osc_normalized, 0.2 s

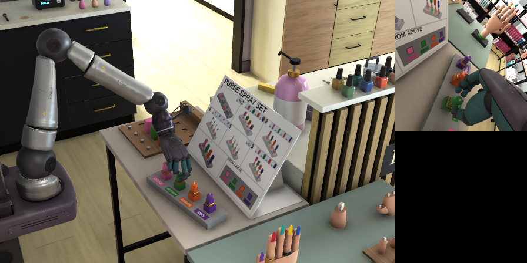R 471 -139 85, -1 1 -100, 13 -99 -1, 27, tips 15 26 124, 24 68 126, 6 68 125, -10 41 66, -22 39 58. Base. Camera -84 -1344 1033, 39 76 -51, 89 -45 1

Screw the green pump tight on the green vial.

[0.003, 0.001, -0.001, 0.007, -0.006, 0.523, 0.45, 0.000, 0.000, 0.000, 0.000, 0.000, 0.000, 0.000, 0.000, 0.000, 0.000, 0.000, 0.000, 0.002, -0.001, 0.007, 0.000, 0.000, 0.000]
